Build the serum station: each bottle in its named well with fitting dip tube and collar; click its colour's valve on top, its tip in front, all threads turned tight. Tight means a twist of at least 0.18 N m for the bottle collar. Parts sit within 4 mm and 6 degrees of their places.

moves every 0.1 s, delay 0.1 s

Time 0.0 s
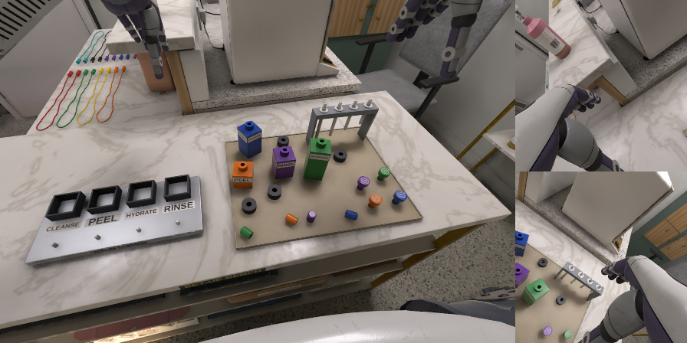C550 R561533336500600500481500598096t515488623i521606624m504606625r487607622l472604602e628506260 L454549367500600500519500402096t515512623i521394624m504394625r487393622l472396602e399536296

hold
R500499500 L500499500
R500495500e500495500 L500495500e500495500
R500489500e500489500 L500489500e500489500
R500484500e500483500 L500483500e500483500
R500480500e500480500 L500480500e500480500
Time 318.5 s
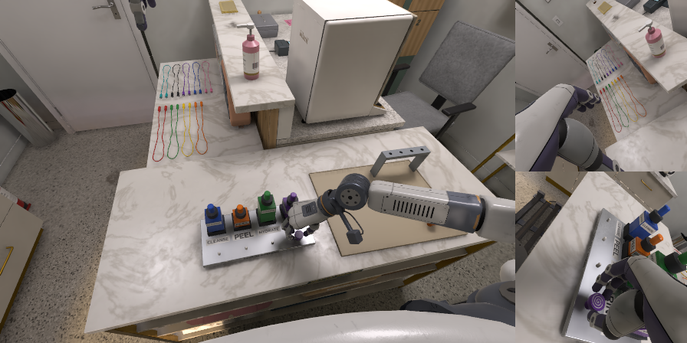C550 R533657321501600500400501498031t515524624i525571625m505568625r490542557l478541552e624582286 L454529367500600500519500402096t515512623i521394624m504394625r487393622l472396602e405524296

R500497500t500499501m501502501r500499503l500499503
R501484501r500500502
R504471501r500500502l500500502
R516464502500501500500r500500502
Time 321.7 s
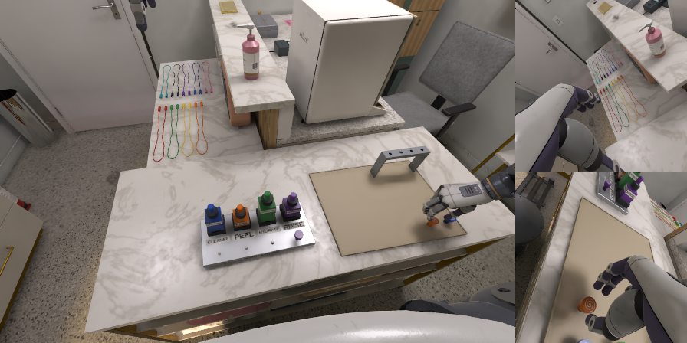C550 R641655332500600500401500515036t515521625i524572625m506572626r490540566l478539560e635563273 L454529367500600500519500402096t515512623i521394624m504394625r487393622l472396602e405525296

R501512500t500506500i500496500m500495500
R500507500500501500500t500506500i500493500m500494500
R500502500t500505500m500495500
Rt500505500i500494500m500494500
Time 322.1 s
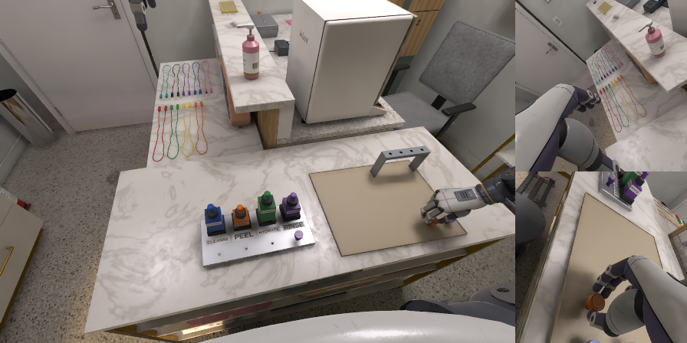C550 R641659332500600500401500516021t515529625i524566626m506565626r490540566l478539560e635566274 L454529367500600500519500402096t515512623i521394624m504394625r487393622l472396602e405525296

Rt500503499i499498499m500498499
Rt501509497i499496498m500496498r500500499l501501499
Rt501516495i499493498m500494497r500500497l501500497
Rt502519494i499491498m500492497
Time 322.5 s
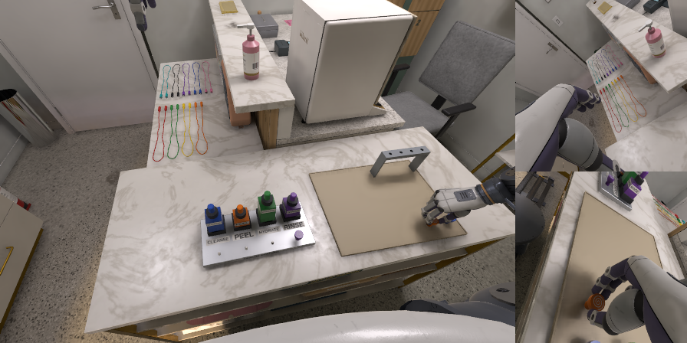C550 R641659332500600500401500516019t515530625i524564625m506563626r490540566l479539559e635566274 L454529367500600500519500402096t515512623i521394624m504394625r487393622l472396602e405525296

Rr500500497l501500497
R499498500i498491497m500491496r500500497l501500497
R495486500
R489475499r500500497l500500498
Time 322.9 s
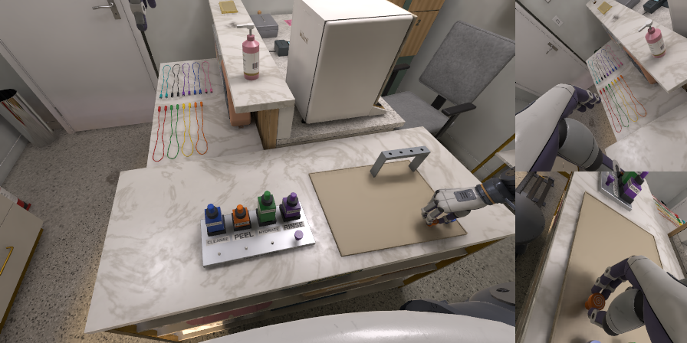C550 R641659332500600500401500516018t515531624i524563626m506563625r490540562l479539556e635565274 L454529367500600500519500402096t515512623i521394624m504394625r487393622l472396602e405525296

R472475496
R455484493r500501497l500500498
R446491492
R445494492
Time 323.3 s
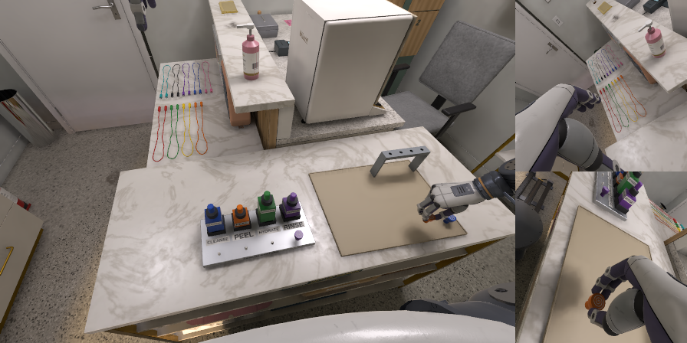C550 R628650331501600500401501516017t515531624i524563625m506563625r490541559l479539553e638552268 L454529367500600500519500402096t515512623i521394624m504394625r487393622l472396602e405525297

R444496492r499501498l500501499
R444496492
R445496492
R444495492m499492497r500501499l500501499
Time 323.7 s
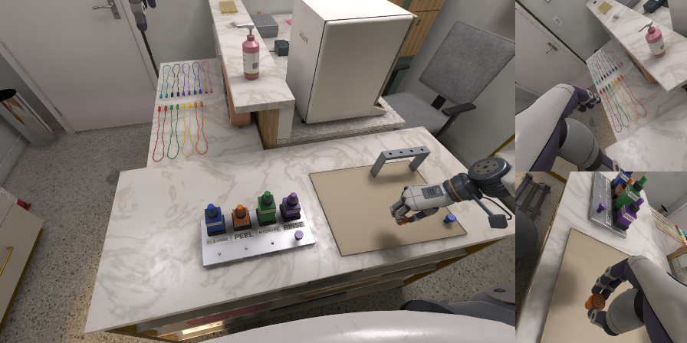C550 R605648327501600499401501516017t515531624i524563625m506563625r490542557l479540552e639548266 L454529367500600500519500402096t515512623i521394624m504394625r487393622l472396602e405525296

R444495493
R445495493
R445496493
R444496493
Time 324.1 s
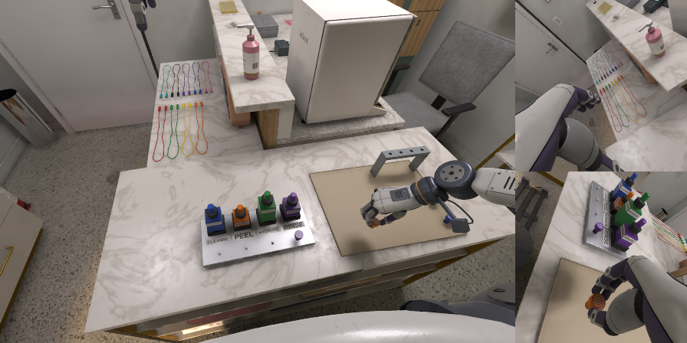C550 R582646324501600500401501516017t515531624i524563625m506563625r490542556l478541551e638551267 L454529367500600500519500402096t515512623i521394624m504394625r487393622l472396602e405525296

R444496492
R445495492e494522514
R444495492e491525518
R445495493e489527520
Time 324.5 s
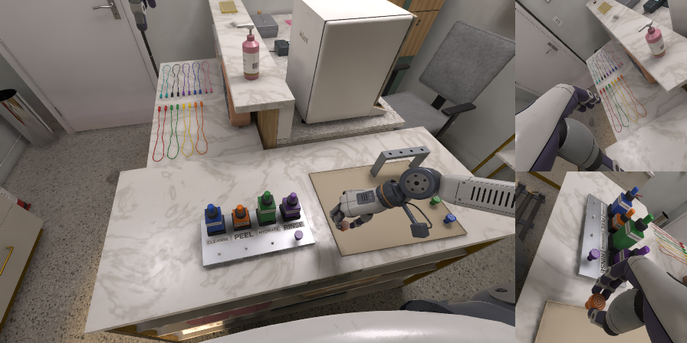C550 R562645322501600499401501515017t515531624i524563625m506563625r490542556l478541551e637558271 L454529367500600500519500402096t515512623i521394624m504394625r487393622l472396602e405525296

R445496492e486531522
R445496492
R445496492
R445496492
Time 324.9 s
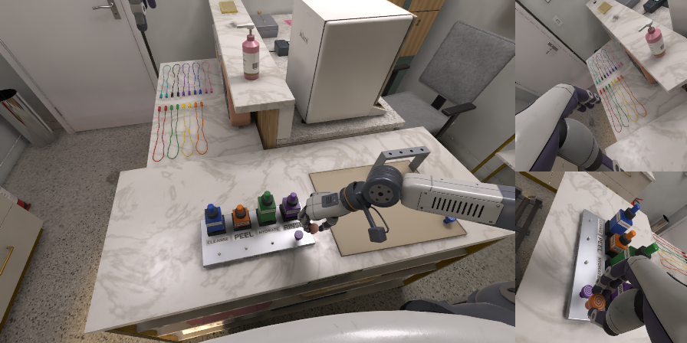C550 R539643319501600500401501515017t515531624i524563625m506563625r490542556l478541551e631570280 L454529367500600500519500402096t515512623i521394624m504394625r487393622l472396602e405525296

R444495492
R445496492
R445496492t501518494r500501500l500501500
R446498493
